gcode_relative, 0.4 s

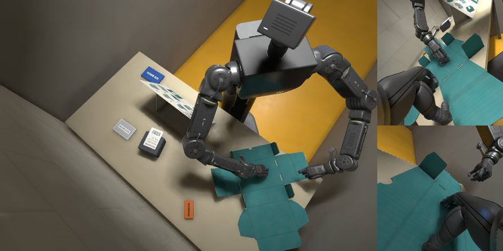R 385 -24 13, 1 3 -100, 4 100 3, 81, tips 13 -11 102, 18 89 104, 3 90 105, -10 90 102, -23 88 86. L 438 206 77, 0 -10 -100, -5 99 -10, 28, tips 13 -11 91, 13 -67 92, 5 -37 62, -8 -34 56, -18 -33 50. Base. Camera 524 -354 1264, -35 0 -94, 15 99 -6

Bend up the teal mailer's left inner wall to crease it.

T1 G91 G1 X-0.3 Y0.3 Z0.2
T2 G91 G1 X-32.7 Y29.7 Z-52.0 A2.5 B0.0 C0.1 S28.2
